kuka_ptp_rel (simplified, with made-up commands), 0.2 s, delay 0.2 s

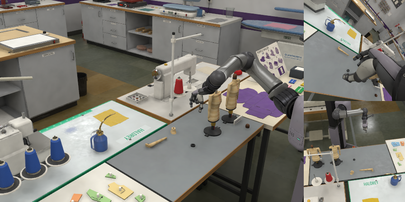R joints 148 56 44 111 84 96 -63, 474 -285 1106, 12 7 -99, 27 -96 -3, 34, tips 12 8 104, 13 72 105, 5 37 62, -8 34 55. Torso joints 778. Base. Camera 1031 979 1795, -23 -87 -43, -97 26 0

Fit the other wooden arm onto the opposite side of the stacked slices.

PTP_REL {A1 0.03, A2 -0.13, A3 0.07, A4 0.10, A5 0.09, A6 0.09, A7 0.17}
SET_base({forward 8.9, left -28.8, turn_left 4.75})
